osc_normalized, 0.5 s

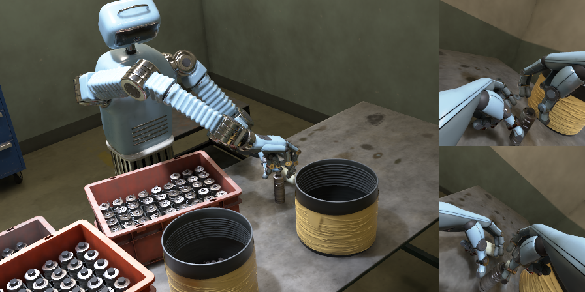R 639 140 925, 0 1 -100, 28 96 1, 50, tips 16 56 128, 26 122 127, 7 122 127, -9 63 71, -21 61 63. L 609 158 881, 71 -47 -53, -51 -86 8, 58, tips 16 -52 128, 25 -126 127, 7 -126 127, -9 -63 72, -21 -61 62. Camera 1718 -818 1793, -72 50 -47, 61 79 -10

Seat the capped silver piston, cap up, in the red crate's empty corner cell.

[-0.006, -0.001, 0.000, 0.000, 0.000, 0.000, 0.07, 0.000, 0.000, 0.000, 0.000, 0.000, 0.000, 0.000, 0.000, 0.000, 0.000, 0.000, 0.000, 0.000, 0.000, 0.000, -0.137, 0.090, 0.128, 0.000, 0.000, 0.000, -0.07, 0.000, 0.000, 0.000, 0.000, 0.000, 0.000, 0.000, 0.000, 0.000, 0.000, 0.000, 0.000, 0.000, 0.000, 0.000]
